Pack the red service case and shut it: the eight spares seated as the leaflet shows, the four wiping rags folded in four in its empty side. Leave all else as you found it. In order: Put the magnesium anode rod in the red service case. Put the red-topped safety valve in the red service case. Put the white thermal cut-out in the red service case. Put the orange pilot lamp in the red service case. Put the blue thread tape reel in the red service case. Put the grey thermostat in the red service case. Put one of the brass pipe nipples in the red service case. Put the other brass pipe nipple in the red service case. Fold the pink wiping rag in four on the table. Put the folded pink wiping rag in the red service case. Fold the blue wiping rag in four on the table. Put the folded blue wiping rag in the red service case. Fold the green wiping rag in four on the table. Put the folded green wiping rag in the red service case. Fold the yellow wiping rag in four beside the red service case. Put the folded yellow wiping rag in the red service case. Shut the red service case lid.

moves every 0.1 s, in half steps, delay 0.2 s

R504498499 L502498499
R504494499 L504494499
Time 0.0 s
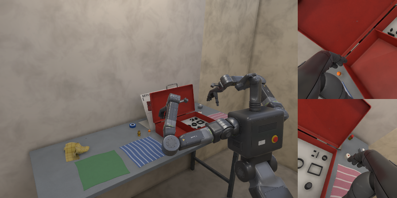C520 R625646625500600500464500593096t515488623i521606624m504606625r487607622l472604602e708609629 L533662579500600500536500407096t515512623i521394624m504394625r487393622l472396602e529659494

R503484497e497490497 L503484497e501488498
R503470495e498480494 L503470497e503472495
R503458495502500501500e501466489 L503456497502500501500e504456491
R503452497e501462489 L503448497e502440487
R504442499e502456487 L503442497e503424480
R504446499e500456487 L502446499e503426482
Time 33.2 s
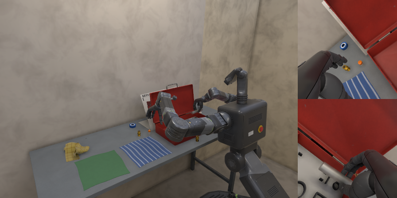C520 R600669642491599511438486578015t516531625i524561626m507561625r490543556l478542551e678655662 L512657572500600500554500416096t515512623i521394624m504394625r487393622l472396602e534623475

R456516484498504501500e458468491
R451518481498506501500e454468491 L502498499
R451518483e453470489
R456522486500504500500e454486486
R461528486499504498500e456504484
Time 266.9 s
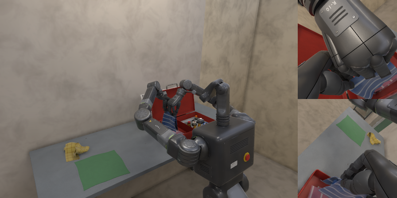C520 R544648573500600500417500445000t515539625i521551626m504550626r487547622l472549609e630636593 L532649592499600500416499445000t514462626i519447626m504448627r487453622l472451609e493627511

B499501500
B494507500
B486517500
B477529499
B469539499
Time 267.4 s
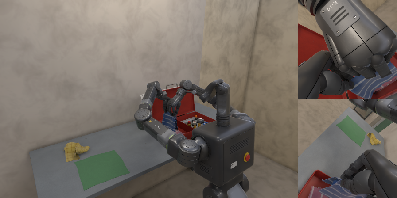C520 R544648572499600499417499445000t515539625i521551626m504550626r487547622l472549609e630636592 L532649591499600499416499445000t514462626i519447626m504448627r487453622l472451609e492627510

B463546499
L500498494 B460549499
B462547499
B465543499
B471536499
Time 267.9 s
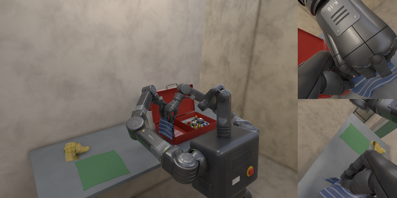C520 R535648544500600500417500445000t515539625i521551626m504550626r487547622l472549609e622636567 L523648562499600500416500445000t514462626i519447626m504448627r487453622l472451609e484627485

B479526499
B489514500
hold
hold
hold
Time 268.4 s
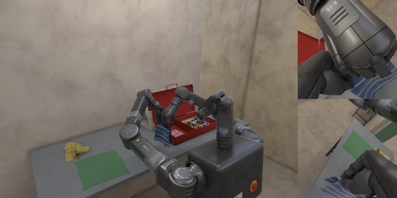C520 R530648526500600500416500445000t515539625i521551626m504550626r487547622l472549609e616637546 L518648545500600500416500446000t514462626i519447626m504448627r487453622l472451609e479627466

hold
hold
hold
hold
hold
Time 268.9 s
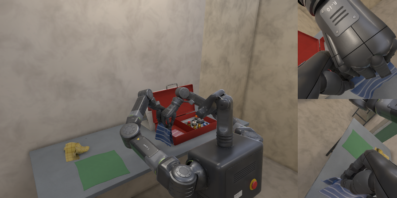C520 R531648528500600500416500445000t515539625i521551626m504550626r487547622l472549609e617636547 L519649546499600500416499446000t514462626i519447626m504448627r487453622l472451609e479627466

hold
hold
hold
hold
hold
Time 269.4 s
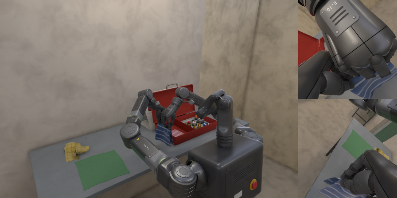C520 R531648528500600500416500445000t515539625i521551626m504550626r487547622l472549609e617636547 L519649547499600500416499446000t514462626i519447626m504448627r487453622l472451609e479627466

hold
hold
hold
hold
hold
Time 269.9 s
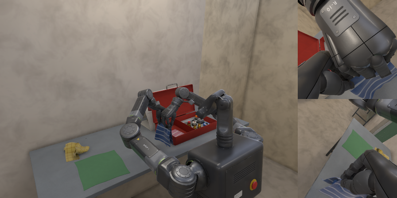C520 R531648528500600500416500445000t515539625i521551626m504550626r487547622l472549609e617636547 L519649546499600500416499446000t514462626i519447626m504448627r487453622l472451609e479627466

hold
hold
hold
hold
hold
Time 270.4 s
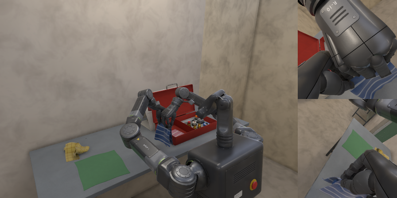C520 R531648528500600500416500445000t515539625i521551626m504550626r487547622l472549609e617636547 L519649546499600500416499446000t514462626i519447626m504448627r487453622l472451609e479627466

hold
hold
hold
hold
hold
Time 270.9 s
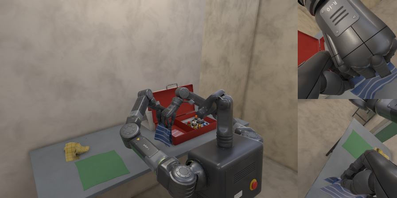C520 R531648528500600500416500445000t515539625i521551626m504550626r487547622l472549609e617636547 L519649546499600500416499446000t514462626i519447626m504448627r487453622l472451609e479627466

hold
hold
hold
hold
hold
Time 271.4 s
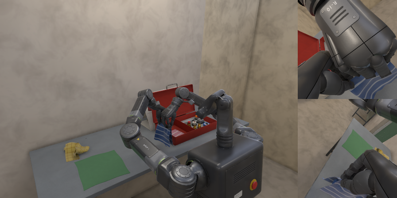C520 R531648528500600500416500445000t515539625i521551626m504550626r487547622l472549609e617636547 L519649546499600500416499446000t514462626i519447626m504448627r487453622l472451609e479627466

hold
hold
hold
hold
hold
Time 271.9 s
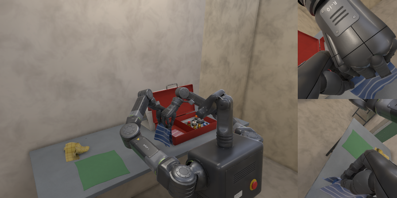C520 R531648528500600500416500445000t515539625i521551626m504550626r487547622l472549609e617636547 L519649546499600500416499446000t514462626i519447626m504448627r487453622l472451609e479627466

hold
hold
hold
R491504496 L491504496
R478510496 L478510496
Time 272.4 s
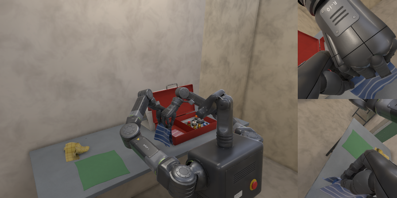C520 R531648528500600500416500445000t515539625i521551626m504550626r487547622l472549609e617636547 L519649546499600500416499446000t514462626i519447626m504448627r487453622l472451609e479627466

R465518496 L465516496
R457520496 L457518496
R455522494 L455520494
R455522496 L455520494
R457522494 L457522494500498500500
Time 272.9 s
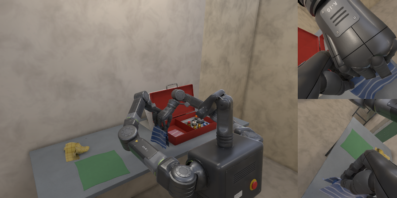C520 R523652528500600500416500445000t515539625i521551626m504550626r487547622l472549609e612638546 L512652546499600500416499446000t514462626i519447626m504448627r487453622l472451609e477629465

R457522496 L457522496
R461524495 L459524495
R465528494502498499500 L465528494
R471532492 L469532492
R475536493500500500500 L474534491
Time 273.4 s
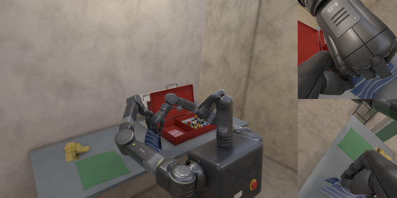C520 R514657527500600500416500445000t515539625i521551626m504550626r487547622l472549609e603640545 L502658546500600500417500445000t514462626i519447626m504448627r487453622l472451609e473633462

R481540491 L481538491
R487542491e493518498 L487544491e488522487
R489546491 L489546491e488522487
R491544492 L491544492e490524488
R493536492 L494536493e495524491
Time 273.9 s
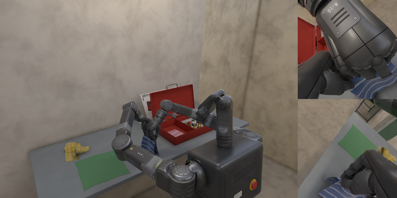C520 R507668525500600500417500445000t515539625i521551626m504550626r487547622l472549609e598644543 L495669544500600500417499445000t514462626i519447626m504448627r487453622l472451609e470639459

R496526495 L496526495e498520494
R499512496 L499510496e499508498
L501504498e502504499
Le502500501
hold
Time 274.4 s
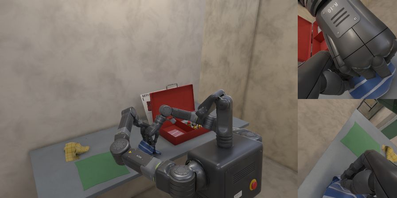C520 R506676524500600500417500445000t515539625i521551626m504550626r487547622l472549609e598648543 L494676543500600500417499445000t514462626i519447626m504448627r487453622l472451609e468643457

hold
hold
R496504495 L496504493
R489514491 L488514489502500499500
R478526483 L478526483
R474530481 L472530481
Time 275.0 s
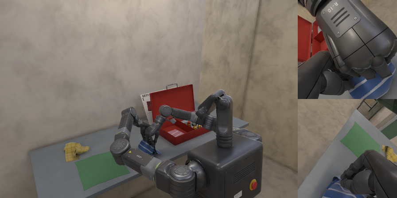C520 R506676524500600500417500445000t515539625i521551626m504550626r487547622l472549609e598648543 L494676543500600500417499445000t514462626i519447626m504448627r487453622l472451609e468643457

R473532479 L471532479499500498500
R474532481 L473532479
R473532479 L473532479
R473532479 L473532479
R473532479 L473532479
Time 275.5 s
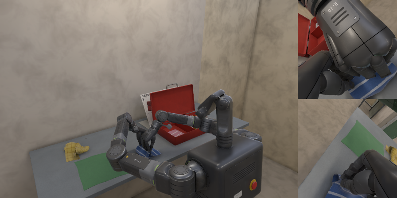C520 R499684520500600500417500445000t515539625i521551626m504550626r487547622l472549609e593652540 L487684539501600500417501445000t514462626i519447626m504448627r487453622l472451609e464649452

R475532480 L473532479
R478524483 L478524483e492506486
R486516487 L486516489
R494506493 L494506493
hold
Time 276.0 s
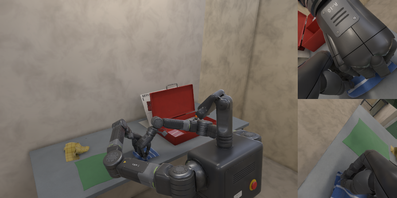C520 R493691516501600500417500445000t515539625i521551626m504550626r487547622l472549609e586656537 L480692534501600500417501445000t514462626i519447626m504448627r487453622l472451609e461653447

L502498499
hold
hold
hold
hold
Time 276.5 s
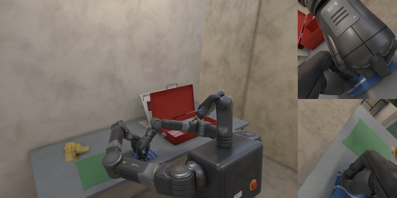C520 R491693515500600500417500445000t515539625i521551626m504550626r487547622l472549609e585656536 L479693533501600500417501445000t514462626i519447626m504448627r487453622l472451609e461653446

hold
L504496501
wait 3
R502496499t503523491i499488495m500495497r500502500l500502500 L502496499t503476490i501514495m500507496r500498500l500498500
R502492499t501509496i500501500m500504499r500508500l499506500 L502492499t502490495i502503498m500498498r499490501l499491501
Rt501493499i500512501m500514500r500519502l499517501 L501492498t501506498i502491499m500488500r500485500l499483501
R501492498t500487499i500516500m501513500r500518500l500518500 L501492498t501511499i500486499m501488499r500485500l500484500
R499494496t501485500i500516499m500513501 L499494496t500514500i500485499m500487499r501491499
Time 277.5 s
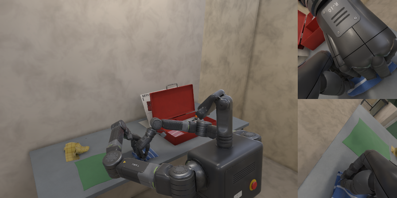C520 R491693515500600500417500445000t515539625i521551626m503551625r487549621l472551609e585656536 L479693533501600500417501445000t514462625i521447626m504447626r487450622l472449609e461652446

R496492495t500491500i500509499r500505499l501506499 L497492497t500509500i500492500m500493499r500493499l501494499
R496488495t500497500i500503499 L496490495t500503500i500498500m500497500
R496482495i500499500 L496484495r500497500
R499474496m500500499 L499474496t500499500i500501500
R501466498 L499464498
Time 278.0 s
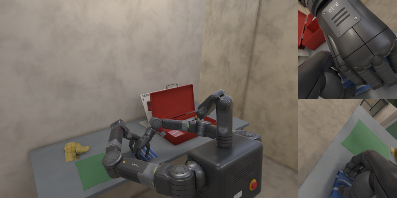C520 R490691514500600500417500445027t515526624i521568625m504568626r487567622l472569609e584655536 L478692533501600500417501445028t515475624i521432625m504432625r487434621l472431609e461652446

R502452499e497470503 L502452499
R504444501 L504444499
R519454509500506500500 L504454499500496500500
R537472518500512500500 L504470499500494500500
R555480530500520500500 L506478498500490500500
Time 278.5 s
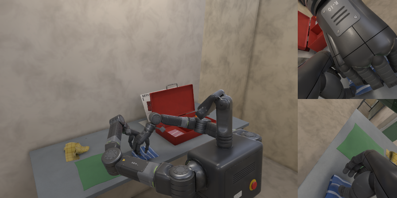C520 R489682514500600500417500445027t515526624i521567626m504567625r487568622l472569609e583650536 L478683532501600500417501445026t515474624i521433625m504432625r488432621l472431609e460648446

R564476535501524502500 L508474500501488502500
R569474538501528502500 L506472498501488502500
R571474538500528500500 L506474498500488500500
R569474538499526498500e573484521 L506474498500488500500
R569474538500526500500e573482516 L506474498500486500500
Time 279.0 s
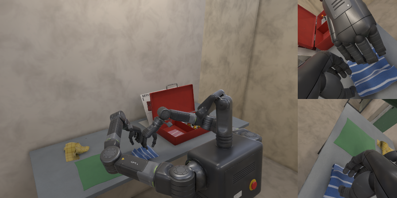C520 R502676521499600500408500460027t515526624i521567626m504567625r487568622l472569609e597648543 L478676532500600501421500438026t515474624i521433625m504432625r488432621l472431609e459645445

R569474538500526500500e577484513 L506472498501486502500
R566476535500526500500 L506474498500488500500
R556480529499520498500 L506478498500490500500
R540484522500514500500 L504484499
R522490510500508500500 L502490499500496500500
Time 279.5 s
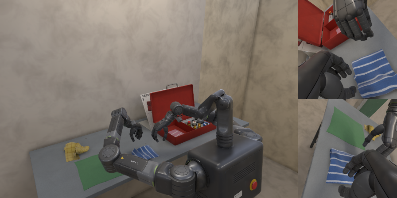C520 R519670530499600500402499481027t515526624i521567626m504567625r487568622l472569609e616644547 L479670532500600500429500430026t515474624i521433625m504432625r488432621l472431609e458642443

hold
hold
hold
L501498498
hold
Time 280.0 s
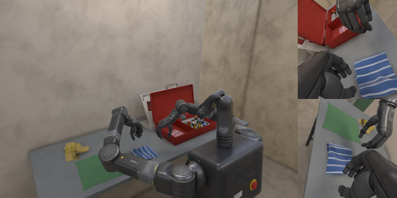C520 R524668533499600500401499489027t515526624i521567626m504567625r487568622l472569609e621644547 L480668532500600500431500427026t515474624i521433625m504432625r488432621l472431609e458641443

L501498496
hold
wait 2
R507498502500508500500 L512504497501504502500t500502500i500498500m500498500r500498500l500497500
R515498508500516500500 L526512495501506502500e501500502
R522498512500526500500 L540518495500508500500m500499500
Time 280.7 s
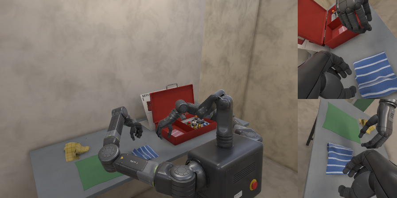C520 R524668533500600500401500488027t515526624i521567626m504567625r487568622l472569609e621644547 L479668532500600500431500427026t515474624i521433625m504432625r488432621l472431609e458641443

R527496515500532500500 L548520492500510500500
R528496517500534500500 L552524491500512500500
R528496517500534500500 L552526491500512500500
R528498517500534500500 L550524494500512500500
R527498515500534500500 L550524492500512500500
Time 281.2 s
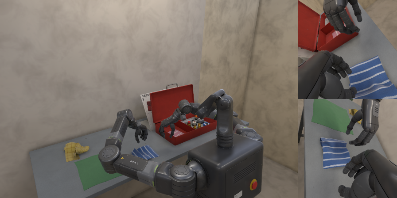C520 R528668536500600500400500507027t515526624i521567626m504567625r487568622l472569609e627643547 L487672531499600500427500432030t515476624i521431625m504431625r488431621l472428609e458643443

R525500514499534498500 L550524492500510500500
R522502510499534498500 L550524492500510500500
R516504504500534500500 L550524492500512500500
R512506499500534500500 L547528490500512500500
R509506495500534500500e494490502 L543534492
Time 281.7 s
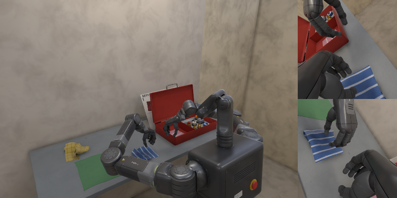C520 R535668541500600499408500538027t515526624i521567626m504567625r487568622l472569609e632642546 L501679529499600500420500440030t515476624i521431625m504431625r488431621l472428609e459647445

R509508495502534499500 L535540492e503516503
R509508495502534499500 L525546493
R509506495500532500500 L515544496500500500500
R507504496500526500500 L507540496
R505504496500518500500 L503530497
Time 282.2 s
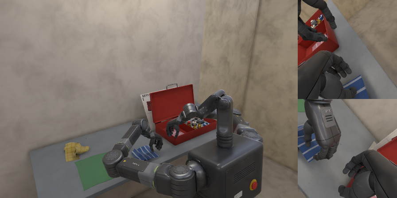C520 R538670540500600500421500561027t515526624i521567626m504567625r487568622l472569609e631640547 L510688528499600500417499445030t515476624i521431625m504431625r488431621l472428609e461652446

R503502497500510500500 L501514498
hold
hold
hold
L499500498
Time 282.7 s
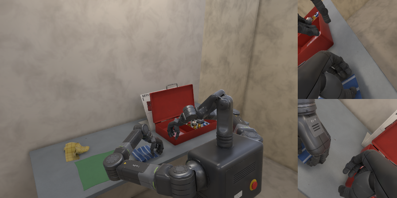C520 R539672540499600499433500574027t515526624i521567626m504567625r487568622l472569609e629640547 L511695528499600500417499445030t515476624i521431625m504431625r488431621l472428609e461655446

L499502498
hold
L501502498
L501502498
L501502498
hold
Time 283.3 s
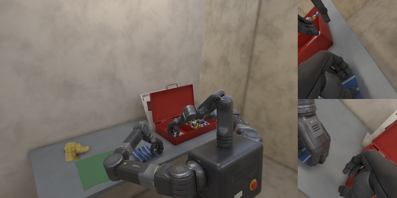C520 R539672540500600499433500574027t515526624i521567626m504567625r487568622l472569609e629640547 L511696528499600500417499445030t515476624i521431625m504431625r488431621l472428609e461656445

hold
Lt500495500i500505500m500505500r500505500l500505500
hold
Li500505500m500505500r500505500l501505500
Lt500496500i500505500m500505500r500505500l501505500
Li500505500m500505500r500505500l500505500
Lt500496500i500505500m500505500r500505500l500505500
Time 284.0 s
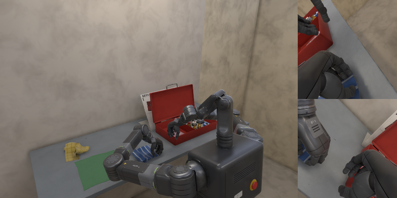C520 R539672540500600500433500574027t515526624i521567626m504567625r487568622l472569609e629640547 L511696528499600500417499445022t515472624i521435625m504435625r488435621l472432609e461656445

Lt501496500i500505500m500505500r500505500l500505500
L500502500t501496500i500505500m500505500r500505500l500505500
Lt501496500i500506500m500505500r500505500l500505500
Lt500496500i500506500m500505500r500505500l500505500
L501500498t500496500i500506500m500505500r500505500l500505500
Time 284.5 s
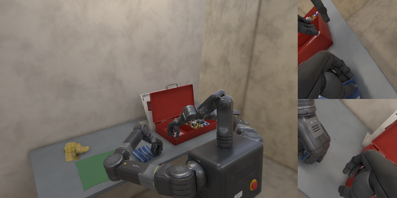C520 R539672540500600500433500574027t515526624i521567626m504567625r487568622l472569609e629640547 L511696528499600500417499445009t515467624i521443626m504443625r488443622l472441609e461656446

Lt500495500i500506499m500506500r500505500l500505500
L501502498t500495500i500505499m500506500r500505500l500505500
Lt500493500m500505499l501504500
Lt501490497i499506498m500504498
L499502498t502480493i498511496m501507496
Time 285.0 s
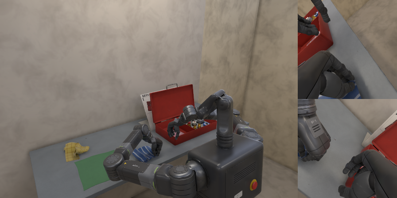C520 R539672540500600500433500574027t515526624i521567626m504567625r487568622l472569609e629640547 L511696528499600500417499445000t515464625i521449626m504449626r487450622l472448609e461656446

L499502498t503474489i498515493m501509495
hold
hold
Li501515494
hold
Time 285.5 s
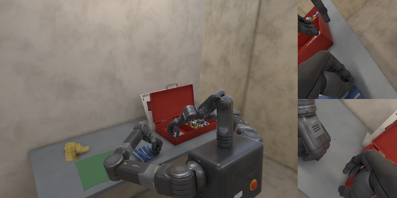C520 R539672540500600499433500574027t515526624i521567626m504567625r487568622l472569609e629640547 L511696528499600500417499445000t513463625i519450625m504450626r487453622l473451609e461656446

hold
hold
L499492496
L496486495
L494476493499500498500
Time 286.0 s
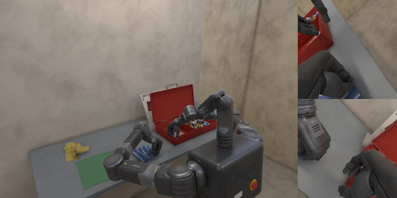C520 R539672540500600500433500574027t515526624i521567626m504567625r487568622l472569609e629640547 L512696528499600500417499445000t512464625i517451625m504450626r487453622l473451609e461656446

L491472492
L490468493
L489468491
L489470491
L488470489
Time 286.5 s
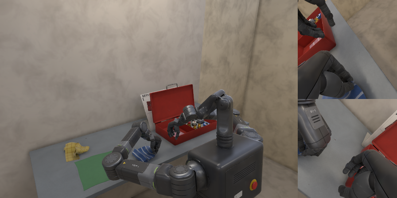C520 R539672540500600500433500574027t515526624i521567626m504567625r487568622l472569609e629640547 L510691527500600500417500445000t512464625i517451625m504450626r487453622l473451609e460654445

L486472489
L486470487
L484472488
L486472487
L489478491
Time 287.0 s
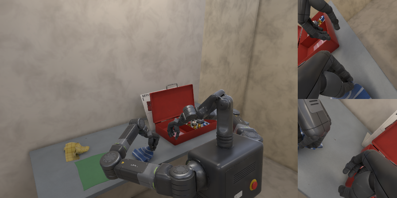C520 R539672540500600500433500574027t515526624i521567626m504567625r487568622l472569609e629640547 L507684524500600500417500445000t512464625i517451625m504450626r487453622l473451609e459651443

L491484492
hold
L499494496
hold
hold
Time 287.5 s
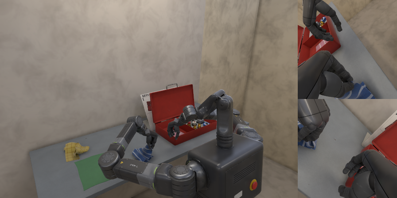C520 R539672540500600500433500574027t515526624i521567626m504567625r487568622l472569609e629640547 L504680523500600500417500445000t512464625i517451625m504450626r487453622l473451609e457649441

hold
hold
hold
hold
R493498496500496500500 L490490493502496499500
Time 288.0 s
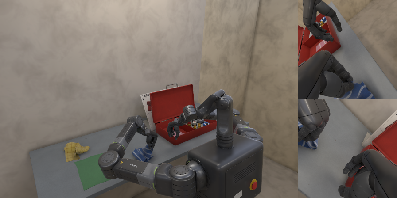C520 R539672540500600500433500574027t515526624i521567626m504567625r487568622l472569609e629640547 L504680522500600500417500445000t512464625i517451625m504450626r487453622l473451609e457649441

R485498492502490499500 L479482485502490499500
R477500486502484499500 L466472477500482500500e481482464
R472502483500480500500 L462468471500480500500
R472502481500478500500 L460464470500478500500
R470502482500478500500 L458464469500478500500
